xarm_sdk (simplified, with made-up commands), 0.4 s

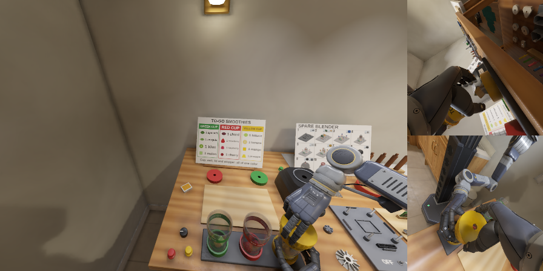R 363 -258 166, -1 -1 -100, -55 83 0, 83, tips 14 -1 125, 25 97 126, 7 98 125, -9 40 63, -21 39 57. L 358 -257 67, 98 1 -18, -1 100 0, 57, tips 15 -10 125, 21 -82 125, 4 -84 126, -12 -85 121, -28 -87 110. Base. Camera 123 7 612, 86 8 -50, 9 -100 0
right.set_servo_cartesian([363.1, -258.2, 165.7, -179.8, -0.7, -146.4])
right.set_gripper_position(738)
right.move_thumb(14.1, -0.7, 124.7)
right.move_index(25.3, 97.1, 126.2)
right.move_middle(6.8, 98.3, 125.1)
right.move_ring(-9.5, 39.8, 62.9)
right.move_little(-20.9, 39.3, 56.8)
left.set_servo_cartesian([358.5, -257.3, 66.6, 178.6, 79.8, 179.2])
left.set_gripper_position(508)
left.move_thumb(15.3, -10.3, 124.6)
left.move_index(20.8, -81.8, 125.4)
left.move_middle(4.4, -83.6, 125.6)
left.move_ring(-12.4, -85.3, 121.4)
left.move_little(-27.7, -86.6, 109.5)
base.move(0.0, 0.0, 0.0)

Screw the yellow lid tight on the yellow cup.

right.set_servo_cartesian([363.3, -258.4, 162.8, -179.8, -0.5, -192.9])
right.set_gripper_position(608)
right.move_thumb(19.9, 64.8, 108.1)
right.move_index(21.6, 62.8, 125.5)
right.move_middle(6.1, 64.8, 120.3)
right.move_ring(-9.5, 39.9, 59.3)
right.move_little(-20.4, 39.3, 54.8)
left.set_servo_cartesian([358.2, -257.7, 66.8, 179.1, 79.8, 179.7])
left.set_gripper_position(375)
left.move_thumb(20.2, -70.4, 99.6)
left.move_index(20.1, -45.9, 115.5)
left.move_middle(5.1, -61.5, 119.6)
left.move_ring(-12.2, -76.1, 120.7)
left.move_little(-27.8, -85.9, 109.9)
